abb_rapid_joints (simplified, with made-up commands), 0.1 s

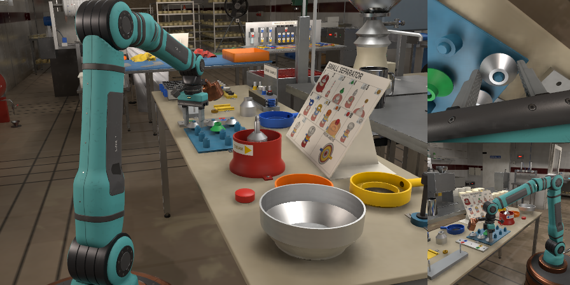R joints -35 8 105 0 68 12, 591 377 24, 0 0 -100, -40 91 0, 57. Camera -234 -986 445, 53 79 -30, 83 -56 -3
MoveAbsJ [-35.5,7.5,104.6,-0.3,67.7,11.7], v10, fine, tool0;
g_MoveTo 57.2;

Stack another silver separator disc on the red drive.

MoveAbsJ [-35.6,7.4,104.2,-0.3,68.3,11.8], v20, fine, tool0;
g_MoveTo 52.2;
